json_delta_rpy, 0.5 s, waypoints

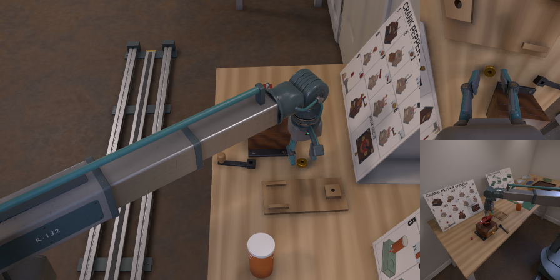R 485 -688 36, 0 0 -100, -25 97 0, 43. Camera -441 -549 1096, 68 7 -73, 3 -100 -7

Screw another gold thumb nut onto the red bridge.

{"arm": {"position": {"x": -0.1, "y": 0.0, "z": -16.1}}}
